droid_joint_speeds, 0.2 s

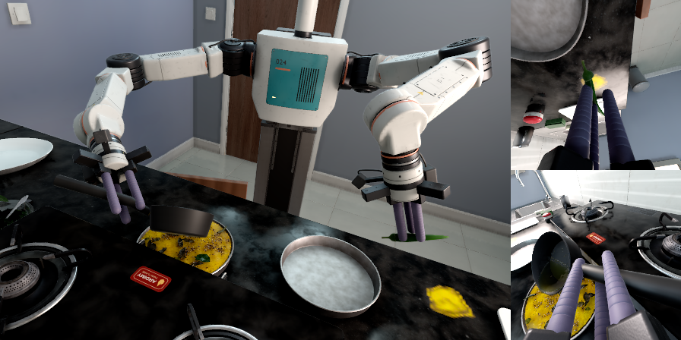R joints 75 60 100 85 121 26 87, 823 -269 138, 71 62 -33, 67 -47 58, 33. L joints 113 30 61 77 -52 -110 -30, 725 280 126, 7 40 -91, -96 28 5, 20. Torso joints 704. Camera 1270 8 518, -87 -9 -49, -15 98 10

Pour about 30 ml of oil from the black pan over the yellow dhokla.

[-0.34, 0.06, 0.33, 0.13, 0.28, -0.23, -0.45, 1.00, 0.00, 0.00, 0.00, 0.00, 0.00, 0.00, 0.00, 0.85, 0.000]
